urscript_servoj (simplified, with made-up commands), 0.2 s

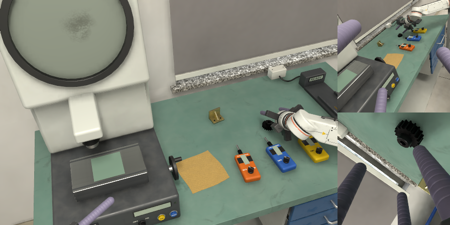R joints 113 115 69 122 10 79 -46, 473 -724 89, 53 -63 -57, -36 44 -82, 75. L joints 142 37 31 88 65 -88 98, 608 76 379, -15 -98 -12, -99 16 -6, 116. Torso joints 656. Camera 285 349 1048, 40 -63 -66, -87 -48 -7
right: servoj([1.9637, 2.0144, 1.2071, 2.1215, 0.1776, 1.3812, -0.8020])
right: rq_move(89)
left: servoj([2.4785, 0.6384, 0.5427, 1.5294, 1.1285, -1.5296, 1.7161])
left: rq_move(0)
set_torso([0.656])

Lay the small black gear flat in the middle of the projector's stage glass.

right: servoj([1.9695, 2.0010, 1.1693, 2.0803, 0.1767, 1.3324, -0.7739])
right: rq_move(88)
left: servoj([2.4780, 0.6375, 0.5430, 1.5286, 1.1287, -1.5295, 1.7163])
